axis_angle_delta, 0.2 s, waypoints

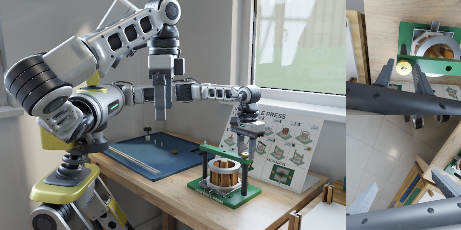R 330 -301 404, 0 0 -100, 0 100 0, 110. L 565 29 178, 0 0 -100, -65 76 0, 38. Base. Camera 421 -934 535, -11 97 -22, 99 11 -2

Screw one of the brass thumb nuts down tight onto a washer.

right position: 0.0 0.0 0.0
left position: -0.1 0.0 0.1; rotation: -0.01 0.00 1.00 51.3
base: -0.1 0.0 0.0
